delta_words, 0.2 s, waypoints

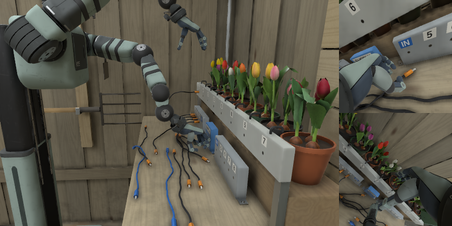R 88 -12 978, 0 100 0, 100 0 6, 81, tips 13 -10 103, 18 89 104, 3 90 105, -11 90 102. L 117 365 813, 27 91 -32, -88 10 -46, 14, tips 14 -20 91, 14 -58 92, 5 -36 63, -9 -34 55. Base. Camera 1198, 0 26 97, 100 1 0

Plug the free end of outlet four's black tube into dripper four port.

R tipaway 0 L right 2 down 3 near 2 open 1t500500500i500501500m500499499r500500499 B500500500
